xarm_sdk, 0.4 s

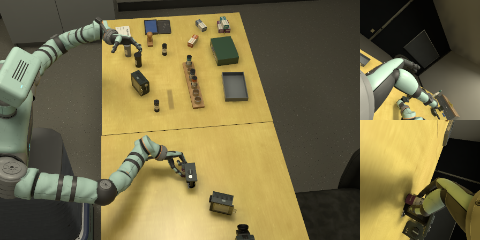R 703 -94 772, 43 -67 -60, 81 58 -7, 12, tips 13 22 105, 13 54 106, 6 38 53. L 512 233 1161, 4 -99 16, -100 -3 3, 81, tips 13 10 103, 18 -89 104, 3 -89 105. Camera 565 -933 2258, 8 59 -80, 99 -11 2
right.set_servo_cartesian([703.0, -94.4, 772.3, -173.7, 52.8, 130.9])
right.set_gripper_position(121)
right.move_thumb(12.8, 21.7, 104.6)
right.move_index(12.8, 53.7, 105.5)
right.move_middle(5.7, 37.8, 52.8)
left.set_servo_cartesian([511.7, 232.8, 1161.0, 10.0, -80.6, 82.1])
left.set_gripper_position(850)
left.move_thumb(12.7, 10.3, 103.3)
left.move_index(17.8, -89.0, 104.3)
left.move_middle(3.4, -89.5, 105.3)

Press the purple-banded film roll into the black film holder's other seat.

right.set_servo_cartesian([713.5, -95.7, 772.5, -177.7, 54.9, 127.6])
right.set_gripper_position(0)
right.move_thumb(13.6, 33.1, 102.0)
right.move_index(14.5, 42.7, 102.1)
right.move_middle(5.7, 37.8, 52.7)
left.set_servo_cartesian([511.7, 232.6, 1161.1, 9.8, -80.6, 82.3])
